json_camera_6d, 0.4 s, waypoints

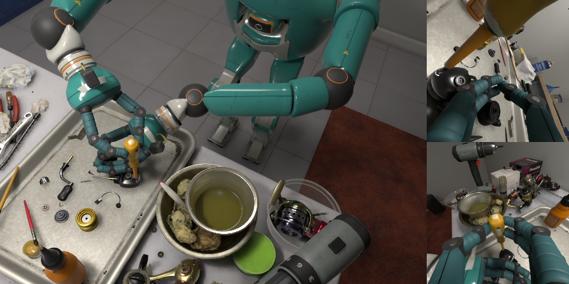R -149 7 569, 52 85 9, -78 52 -35, 16, tips 0 -18 145, 12 15 145, -12 16 145. L -230 46 671, -81 58 -7, -46 -71 -53, 0, tips 0 8 144, 12 -1 145, -12 -2 146. Camera 1375, 9 -58 -81
{"right": {"position": [-0.149, 0.007, 0.569], "rotation": [0.345, -0.113, -0.932, -0.779, 0.519, -0.352], "gripper": 0.016, "thumb": [0.000, -0.018, 0.145], "index": [0.012, 0.015, 0.145], "middle": [-0.012, 0.016, 0.145]}, "left": {"position": [-0.230, 0.046, 0.671], "rotation": [0.356, 0.404, -0.842, -0.458, -0.711, -0.535], "gripper": 0.000, "thumb": [0.000, 0.008, 0.144], "index": [0.012, -0.001, 0.145], "middle": [-0.012, -0.002, 0.146]}}

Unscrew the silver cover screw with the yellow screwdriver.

{"right": {"position": [-0.150, 0.004, 0.563], "rotation": [0.284, -0.081, -0.955, -0.857, 0.425, -0.291], "gripper": 0.001, "thumb": [0.000, 0.005, 0.134], "index": [0.012, -0.005, 0.137], "middle": [-0.012, -0.001, 0.139]}, "left": {"position": [-0.231, 0.050, 0.674], "rotation": [0.362, 0.409, -0.838, -0.450, -0.710, -0.541], "gripper": 0.000, "thumb": [0.000, 0.006, 0.144], "index": [0.012, -0.002, 0.145], "middle": [-0.012, -0.002, 0.146]}}
